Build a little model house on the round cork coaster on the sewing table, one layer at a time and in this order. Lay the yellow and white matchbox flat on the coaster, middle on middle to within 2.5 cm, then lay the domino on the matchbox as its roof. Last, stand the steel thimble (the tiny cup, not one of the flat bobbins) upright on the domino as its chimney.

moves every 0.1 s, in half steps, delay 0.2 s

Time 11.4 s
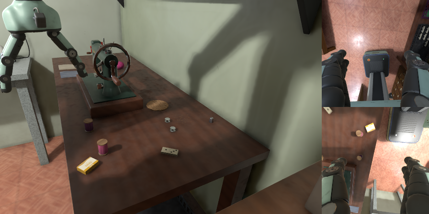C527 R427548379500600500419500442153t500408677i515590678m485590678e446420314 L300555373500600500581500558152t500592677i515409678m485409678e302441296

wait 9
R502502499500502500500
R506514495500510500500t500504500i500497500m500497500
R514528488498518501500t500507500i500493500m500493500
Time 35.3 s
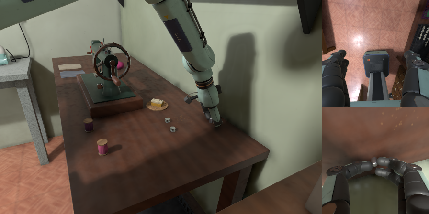C527 R556606426536591519488484598008t500481659i515513660m485509660e482482369 L300555373500600500581500558152t500592677i515409678m485409678e302441296

R500482500
R495462504500498500500
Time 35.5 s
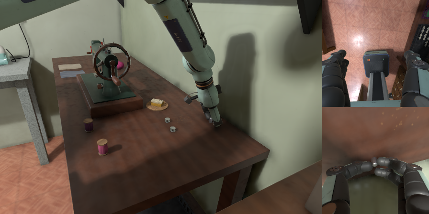C527 R556606426536591519488484598007t500482659i515513660m485509659e482482369 L300555373500600500581500558152t500592677i515409678m485409678e302441296

R485442510500494500500
R464438522500490500500
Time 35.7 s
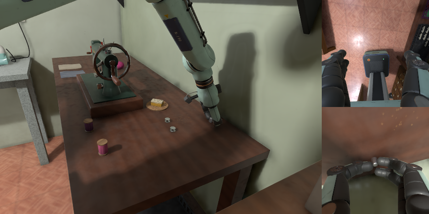C527 R556604426536591519488484598006t500483659i515513660m485509659e482481369 L300555373500600500581500558152t500592677i515409678m485409678e302441296

R436452538500486500500
R416472552498484501500t500502499
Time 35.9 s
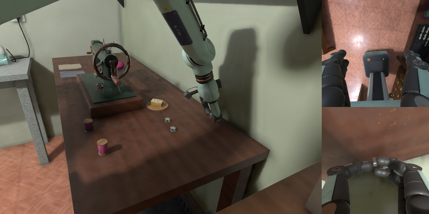C527 R555599427535591520486484598006t500483659i515513660m485509659e481477368 L300555373500600500581500558152t500592677i515409678m485409678e302441296

R408488559498484501500
R407498557500484500500
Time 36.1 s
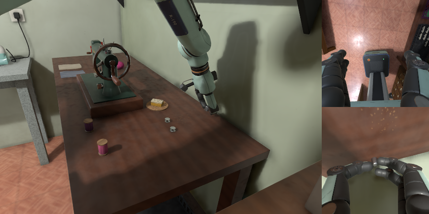C527 R549593431534591522481484597006t500483659i515513660m485509659e478472368 L300555373500600500581500558152t500592677i515409678m485409678e302441296

R405500558500484500500
R407500557500484500500
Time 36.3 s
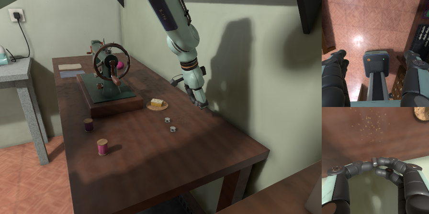C527 R539592437533592523475484596006t500483659i515513660m485509659e473469370 L300555373500600500581500558152t500592677i515409678m485409678e302441296

R405500558500484500500
R408502556500484500500
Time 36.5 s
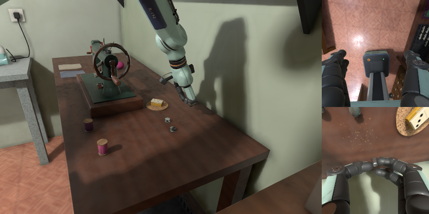C527 R529592443531591525470484594006t500483659i515513660m485509659e468468373 L300555373500600500581500558152t500592677i515409678m485409678e302441296

R411506553500484500500
R425512544500486500500
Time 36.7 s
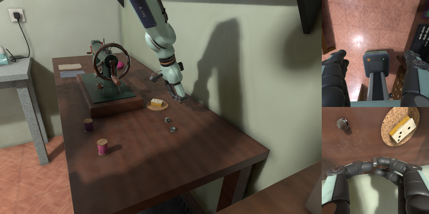C527 R519592449530591527464484592006t500483659i515513660m485509659e463468375 L300555373500600500581500558152t500592677i515409678m485409678e302441296

R444518533500490500500
R469516518
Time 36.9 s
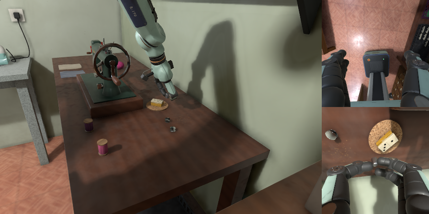C527 R510592455528591529459484590006t500483659i515513660m485509659e459468378 L300555373500600500581500558152t500592677i515409678m485409678e302441296

R488510507
hold
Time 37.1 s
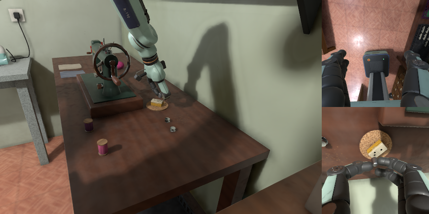C527 R504594459527591530455484588006t500483659i515513660m485509659e456469380 L300555373500600500581500558152t500592677i515409678m485409678e302441296

R500498500
hold
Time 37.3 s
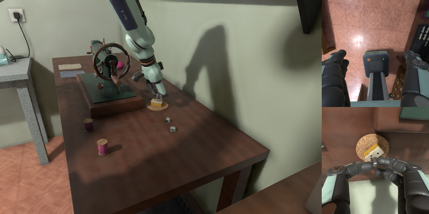C527 R502596460527592530455484588006t500483659i515513660m485509659e455470381 L300555373500600500581500558152t500592677i515409678m485409678e302441296

hold
hold
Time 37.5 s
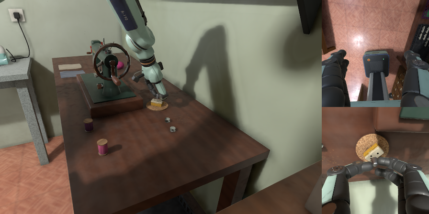C527 R502596460527591530455484588006t500483659i515513660m485509659e455470381 L300555373500600500581500558152t500592677i515409678m485409678e302441296

R498506501
R498512501
R498514501
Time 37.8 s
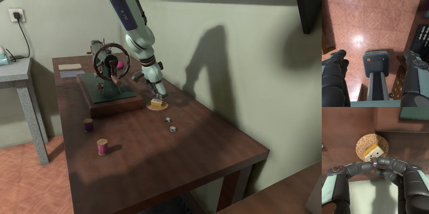C527 R502595460527591530455484588006t500483659i515513660m485509659e455470381 L300555373500600500581500558152t500592677i515409678m485409678e302441296

R498510501
hold
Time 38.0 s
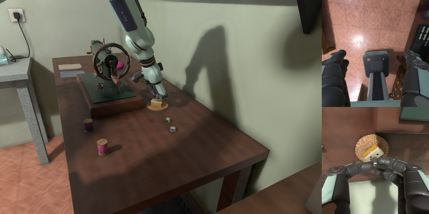C527 R502597460527592530455484588006t500483659i515513660m485509659e455471382 L300555373500600500581500558152t500592677i515409678m485409678e302441296

hold
hold
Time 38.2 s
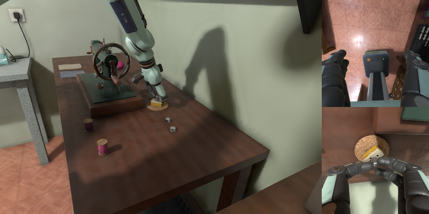C527 R502598460527591530455484588006t500483659i515513660m485509659e455472382 L300555373500600500581500558152t500592677i515409678m485409678e302441296

Rt500501500i500498499
R500502500t500501500i500499500
Rt500499500i500501500m500501500
hold
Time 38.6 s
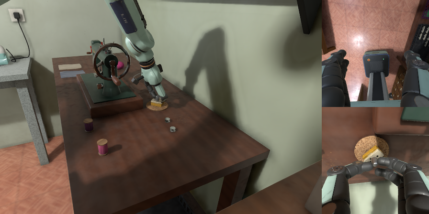C527 R502598460527591530455484588006t500483659i515513660m485509659e455472382 L300555373500600500581500558152t500592677i515409678m485409678e302441296

Rt500498500i500502500m500502500
Rm500502500
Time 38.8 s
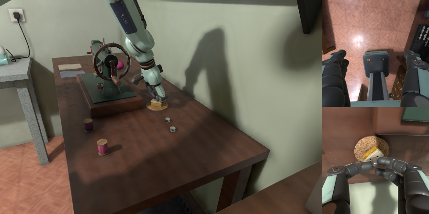C527 R502598460527591530455484588007t500482659i515514661m485510659e455472382 L300555373500600500581500558152t500592677i515409678m485409678e302441296

Rt500495500i500505500m500506500
R500498500t500493499i500508499m500511500
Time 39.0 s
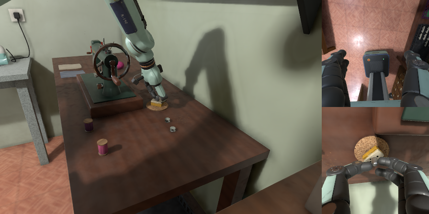C527 R502598460527591530455484588009t500481659i515515661m485511659e455472382 L300555373500600500581500558152t500592677i515409678m485409678e302441296

R499488498t500490500i500510499m500514500
R500474497t500490500i500511500m500514501
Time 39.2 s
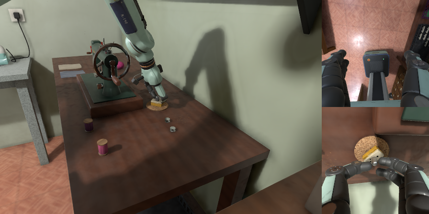C527 R502598460527591530455484588014t500479659i515517661m485514659e455472382 L300555373500600500581500558152t500592677i515409678m485409678e302441296

R500454497t500489501i500511500m500513500
R502438493t500493500i500509500m500510500
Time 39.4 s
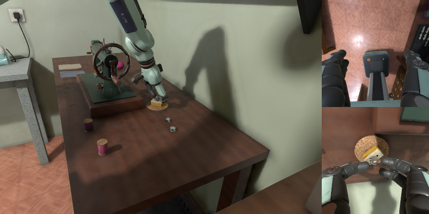C527 R501597460527591530455484588028t500473659i515523660m485522659e454472382 L300555373500600500581500558152t500592677i515409678m485409678e302441296

R505426472m500506500
R512424449t500499499
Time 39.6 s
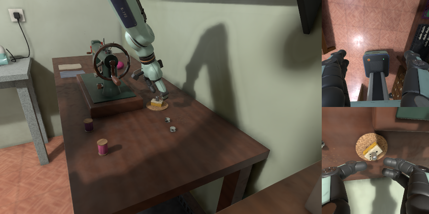C527 R502592460527591530455484588041t500466659i515530660m485530660e454469380 L300555373500600500581500558152t500592677i515409678m485409678e302441296

R516436432500500500500
R517452426
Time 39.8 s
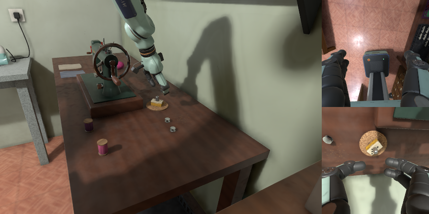C527 R502584456527591530455484588047t500464659i515534660m485534660e454463377 L300555373500600500581500558152t500592677i515409678m485409678e302441296

R514468436
R511476454
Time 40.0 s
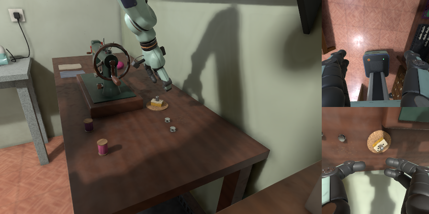C527 R504577449527591531455484588047t500464658i515534660m485534660e455455371 L300555373500600500581500558152t500592677i515409678m485409678e302441296

R505488475
hold
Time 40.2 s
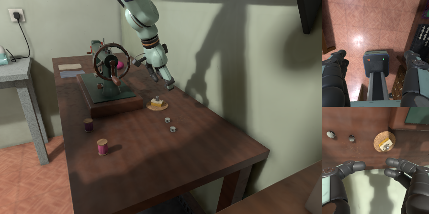C527 R505574442527591531455484588047t500464658i515534660m485534660e456450365 L300555373500600500581500558152t500592677i515409678m485409678e302441296

hold
hold
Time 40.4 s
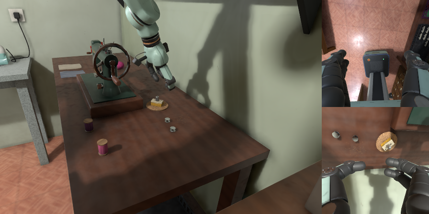C527 R506573440527591531455484588047t500464658i515534660m485534660e456448363 L300555373500600500581500558152t500592677i515409678m485409678e302441296

hold
hold
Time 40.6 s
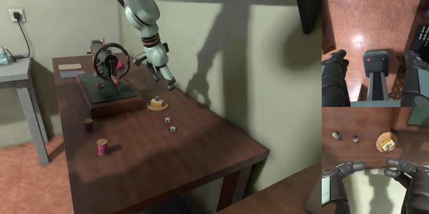C527 R506573440527591530455484588047t500464658i515534660m485534660e456448363 L300555373500600500581500558152t500592677i515409678m485409678e302441296

hold
hold
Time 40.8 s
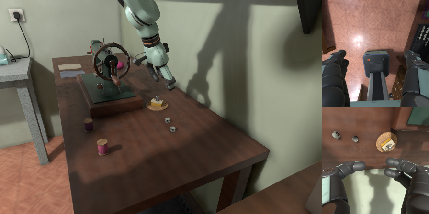C527 R506573440527591530455484588047t500464658i515534660m485534660e456448363 L300555373500600500581500558152t500592677i515409678m485409678e302441296

hold
hold
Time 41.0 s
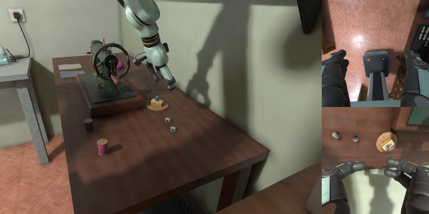C527 R506573440527591530455484588047t500464658i515534660m485534660e456448363 L300555373500600500581500558152t500592677i515409678m485409678e302441296

hold
hold
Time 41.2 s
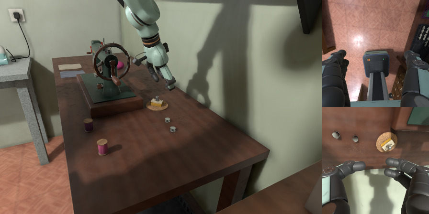C527 R506573440527591530455484588047t500464658i515534660m485534660e456448363 L300555373500600500581500558152t500592677i515409678m485409678e302441296

done
